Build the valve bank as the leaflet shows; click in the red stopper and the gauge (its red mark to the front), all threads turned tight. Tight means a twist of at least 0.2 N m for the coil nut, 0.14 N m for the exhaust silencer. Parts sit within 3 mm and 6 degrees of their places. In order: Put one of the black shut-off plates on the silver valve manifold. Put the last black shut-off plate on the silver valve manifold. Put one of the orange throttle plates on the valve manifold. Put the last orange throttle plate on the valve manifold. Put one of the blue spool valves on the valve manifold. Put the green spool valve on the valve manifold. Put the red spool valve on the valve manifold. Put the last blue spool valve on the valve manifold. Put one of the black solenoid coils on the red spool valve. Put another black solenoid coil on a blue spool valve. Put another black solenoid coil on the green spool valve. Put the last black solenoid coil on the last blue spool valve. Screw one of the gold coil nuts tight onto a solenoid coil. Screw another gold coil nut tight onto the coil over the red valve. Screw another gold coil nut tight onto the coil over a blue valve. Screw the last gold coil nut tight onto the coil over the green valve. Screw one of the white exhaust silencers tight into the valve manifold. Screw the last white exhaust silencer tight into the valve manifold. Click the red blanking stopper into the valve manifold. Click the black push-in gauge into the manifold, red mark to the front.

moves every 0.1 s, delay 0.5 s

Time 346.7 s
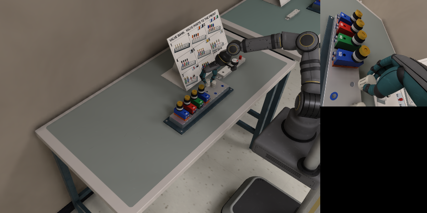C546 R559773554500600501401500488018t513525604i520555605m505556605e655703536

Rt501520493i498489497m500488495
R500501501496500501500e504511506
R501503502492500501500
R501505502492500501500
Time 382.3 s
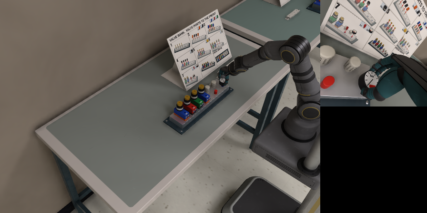C546 R581779564499600501471499596034t513517604i520564605m505564605e622679492

hold
hold
hold
R500502501
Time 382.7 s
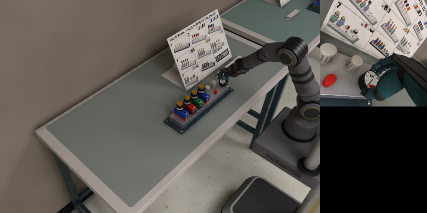C546 R581782564498600501471498596034t513517604i520564605m505564605e620680491

R500505501t503526492i498486497m500487496
R500508501t503528491i498485497m500486496
R501509501501500500500
R501510501
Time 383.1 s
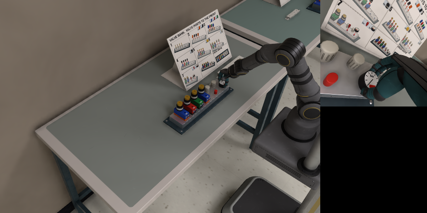C546 R581783564498600501471498596034t513517604i520564605m505564605e619681491

R501511501
R500512501t502527492i499486497
R500510501
R500503501499500499500
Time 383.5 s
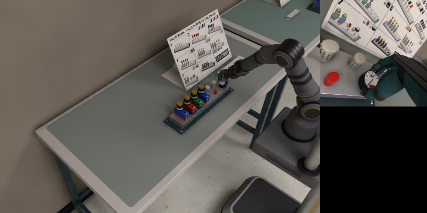C546 R581784564498600502471498596034t513517604i520563605m505564605e617682491

R500497501
R500496501
hold
Rt502526492i498487497m499488496
